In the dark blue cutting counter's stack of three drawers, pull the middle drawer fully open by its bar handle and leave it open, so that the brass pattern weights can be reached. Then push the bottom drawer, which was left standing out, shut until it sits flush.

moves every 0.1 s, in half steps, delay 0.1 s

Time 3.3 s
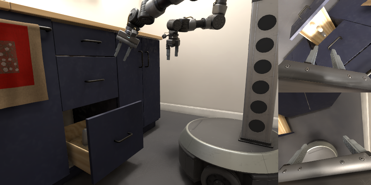C510 R556493549501596527562478575110e630434550 L469494471452587512412452500041e544431404

R505486552510502499500 L465512512489532519500
R505486548510502499500 L466512506489532519500
R506488542510502499500 L466512502489532519500
R506490536508502500500 L470512498489530517500
R504490530506500500500 L474510496489526515500
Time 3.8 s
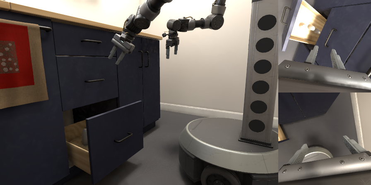C510 R557489562501593536563472572110e632432559 L460497473442579520426439530041e533427402

R503492524504500500500 L478508495491520511500
R503494516 L484504497492514508500
R500498508 L494502496
hold
R500500500502500502500
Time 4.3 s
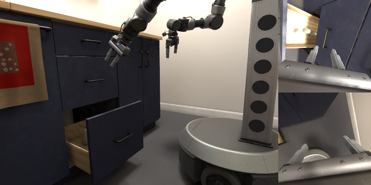C510 R558488567502592538563469571110e633431561 L455499472439575523438436545041e529425401

hold
R500500500500500500500
R500500500
hold
hold
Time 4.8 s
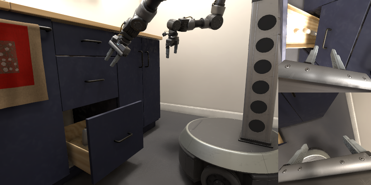C510 R558488567501592539563469571110e633431562 L455499472439576523438436545041e529425401

R500502500
R500506500e500508498 L500498502e504508498
R500510500e500514498 Le504514494
R500516500e500518498 Le499516490
R500520500e500522500 Le497516488
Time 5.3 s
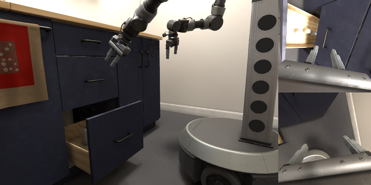C510 R558490567501592539563469571110e633432562 L455499473439576523438436545041e529426401

R500526500e500526500 Le497520486
R500530500e500530500 Le497524486
R500532500e500534500 Le497528486
R500536500e500538500 L500498500e497530484
R500538500e500540500 Le497532484
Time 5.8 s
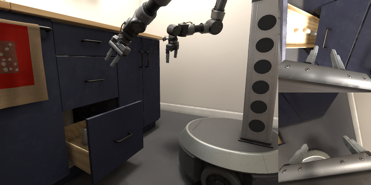C510 R558498567501592539563469571110e633441562 L455499472439576523438436545041e528434397

R500542500e500542500 Le495534484
R500544500e500544500 Le495536486
R500544500e500544500 Le495536488
R500544500e500544500 Le497538488
R500544500e500542500 Le497538490
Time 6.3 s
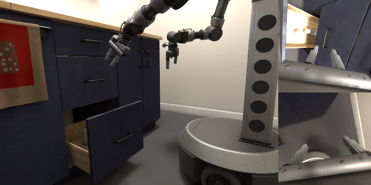C510 R558509567501592539563469571110e633451562 L455499472439576523438436545041e527441394

R500544500e500542500 Le498538492
R500542500e500542500 Le498538494
R502542500e500542500 Le500540496
R502540500e500542500 L498500500e500542500
R500538500e500542500 Le502544502
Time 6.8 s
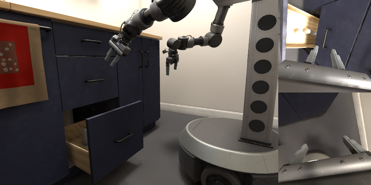C510 R558520567501592539563469571110e633462562 L455499472439575523438436545041e527451392

R500534500e500540500 Le502544506
R500530500e500534500 Le504540508
R500526500e500528500 Le504534508
R500524500e500522500 L500502500e504528508
R500518500e500518500 Le504524508
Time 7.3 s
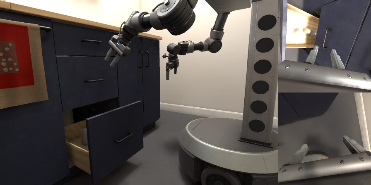C510 R558529567501592539563469571110e633471562 L455499472439575523438436545041e528462394

R500514500e500512500
Re500508500
R500504500
hold
hold
L498504500500500500483
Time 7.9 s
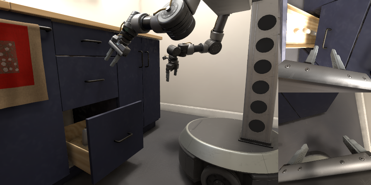C510 R558531567501592539563469571110e633474562 L455499472439575523438436545041e529466395

L486518507
L473534512
L461550514
L453558519
L451562519
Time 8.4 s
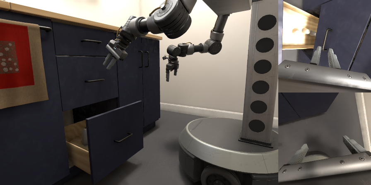C510 R558531567501592539563469571110e633474562 L450505474439576523438436545024e524464397

L451560519
L459552516
L467542514
L475534511
L477530511
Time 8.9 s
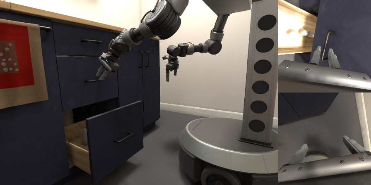C510 R558531567501592539563469571110e633474562 L438520479439576523438436545024e518464406

L479528509
L480522507
L490514505
hold
hold
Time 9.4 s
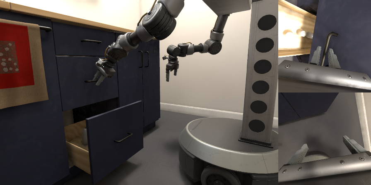C510 R558531567501592539563469571110e633474562 L433526481439576523438436545024e516463412

L500500500500502500477
hold
hold
L502500498
hold
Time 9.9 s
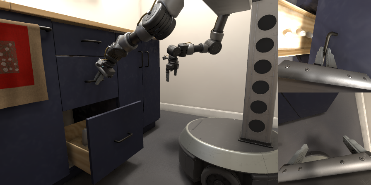C510 R558531567501592539563469571110e633474562 L433526481439576524438436545010e516463412

hold
L508500494
L519500487
L531500478
L542500469
L554500461
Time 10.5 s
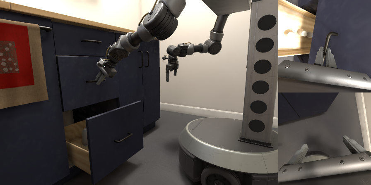C510 R558531567501592539563469571110e633474562 L436526479439575524438436545010e517464409

L560500456
L567500450
L575500444
L581500439
L581500439
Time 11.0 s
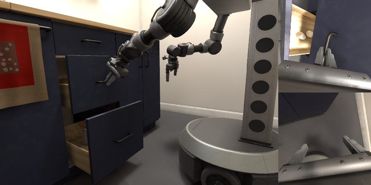C510 R558531567501592539563469571110e633474562 L454526466439575524438436545010e527464392

L579500441
L581502439
L583502439
L583502439
L581502439
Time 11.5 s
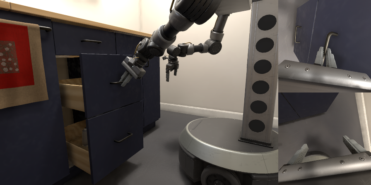C510 R558531567501592539563469571110e633474562 L475526450438575524438435545010e538459373

L581502439
L581502439
L579502441
L573502444
L563502452
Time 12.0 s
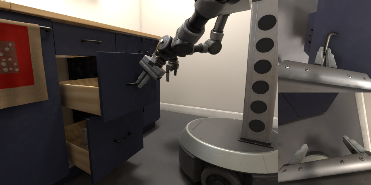C510 R558531567501592539563469571110e633474562 L497526434439575524439435545010e553450357

L550502463
L536502472
L527502478
L523502481
L517502485
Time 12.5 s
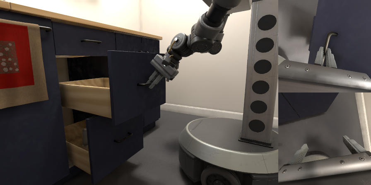C510 R558531567501592539563469571110e633474562 L507526427439575524438435545010e559446352

L510502491
L510502491
hold
hold
L500500500500500500500
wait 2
L502500498
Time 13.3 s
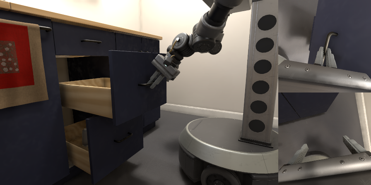C510 R558531567501592539563469571110e633474562 L507526427439575525439435545010e560446352

L500500500
hold
hold
hold
hold
hold
